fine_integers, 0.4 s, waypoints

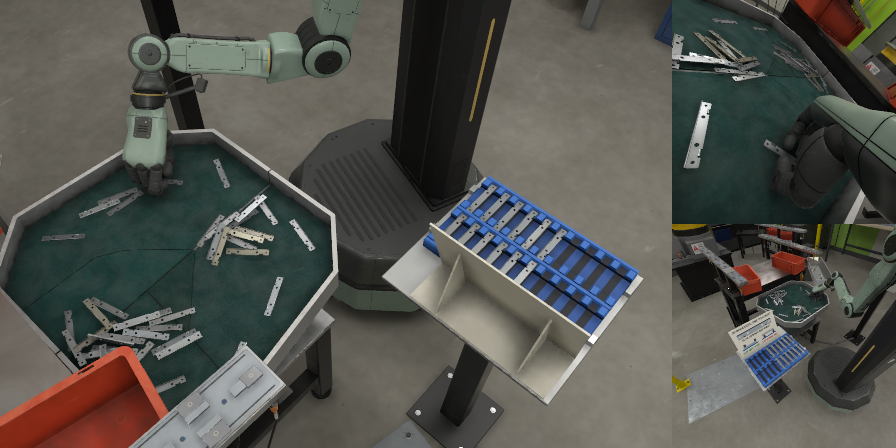R 566 23 -4, 2 3 -100, 57 82 3, 3, tips 23 40 127, 24 72 129, 8 51 86, -13 49 77. Base. Camera 620 923 1010, -26 -52 -81, -89 45 -1
56639,2295,-422,9261,29881,492,250,2251,3997,12663,2425,7166,12889,810,5148,8566,-1314,4852,7702,0,0,0

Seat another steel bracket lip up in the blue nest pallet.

56617,2319,-465,9262,29879,486,0,2209,4323,12897,2423,6672,13098,802,5185,8931,-1319,4886,8024,-2,-7,2
